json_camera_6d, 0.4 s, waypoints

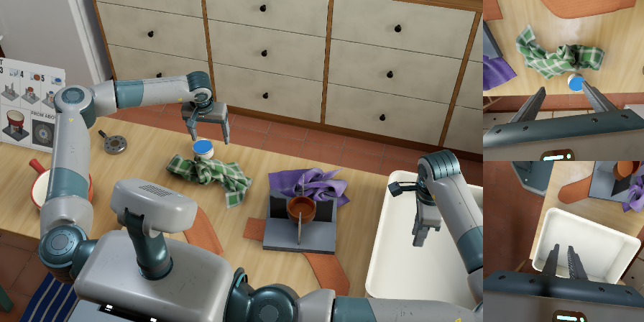R 434 186 1491, 5 66 75, 13 -75 65, 22. L -98 -73 1913, 9 52 85, -98 -11 17, 94. Base. Camera 1522, -5 -66 -75
{"right": {"position": [0.434, 0.186, 1.491], "rotation": [-0.990, -0.063, 0.122, 0.128, -0.750, 0.648], "gripper": 0.022}, "left": {"position": [-0.098, -0.073, 1.913], "rotation": [-0.177, 0.850, -0.497, -0.980, -0.108, 0.166], "gripper": 0.094}, "base": [0.000, 0.000, 0.000]}

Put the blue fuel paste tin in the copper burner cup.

{"right": {"position": [0.434, 0.186, 1.491], "rotation": [-0.990, -0.063, 0.122, 0.128, -0.750, 0.649], "gripper": 0.022}, "left": {"position": [-0.134, -0.084, 1.968], "rotation": [-0.063, 0.854, -0.516, -0.996, -0.021, 0.086], "gripper": 0.094}, "base": [0.000, 0.000, 0.000]}
